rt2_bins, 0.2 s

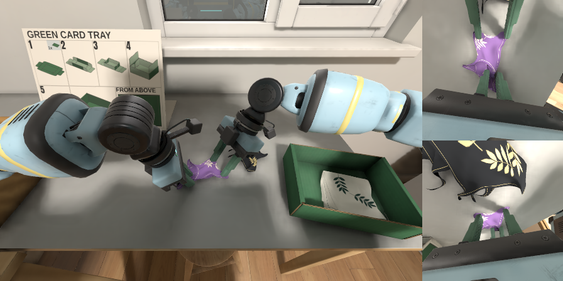R 496 -24 797, -26 46 -85, -87 -50 0, 45. L 454 57 797, 11 -34 -93, -96 -27 -2, 16. Base. Head 0 46. Camera 239 0 1153, 70 0 -71, 0 -100 0

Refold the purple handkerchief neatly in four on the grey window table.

0 128 129 133 128 128 128 149 128 127 128 128 129 128 212 128 128 128 128 128
